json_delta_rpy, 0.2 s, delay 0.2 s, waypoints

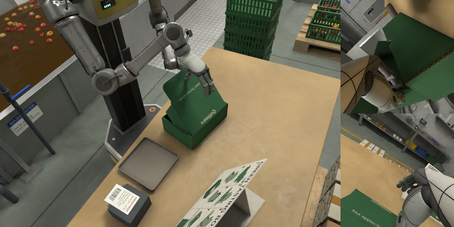R 596 12 1069, 0 0 -100, 100 4 0, 104, tips 9 -10 133, 25 113 135, 6 113 135, -12 113 131. L 533 109 936, 99 10 7, -10 99 -5, 0, tips 17 -39 134, 25 -52 135, 7 -54 135, -12 -54 129. Base. Camera 1143 -580 1812, -52 41 -75, 69 72 -10

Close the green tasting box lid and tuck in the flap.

{"right": {"position": {"x": 0.1, "y": -0.6, "z": -0.1}, "rotation": {"roll": -0.1, "pitch": 0.2, "yaw": 0.3}, "thumb": {"thumb_x": 0.0, "thumb_y": 0.3, "thumb_z": 0.0}, "index": {"index_x": 0.0, "index_y": 0.2, "index_z": -0.1}, "middle": {"middle_x": -0.1, "middle_y": -0.7, "middle_z": -0.1}, "ring": {"ring_x": 0.0, "ring_y": -0.1, "ring_z": -0.1}}, "left": {"position": {"x": -35.9, "y": 3.7, "z": -1.5}, "rotation": {"roll": -0.1, "pitch": 0.7, "yaw": 0.0}, "grip": 0.01, "thumb": {"thumb_x": -0.4, "thumb_y": 1.4, "thumb_z": -0.1}, "index": {"index_x": -1.0, "index_y": -2.9, "index_z": 0.3}, "middle": {"middle_x": -0.5, "middle_y": -2.1, "middle_z": 0.1}, "ring": {"ring_x": 0.9, "ring_y": -2.5, "ring_z": 0.2}}, "base": {"forward": 0.6, "left": 0.0, "turn_left": 0.0}}
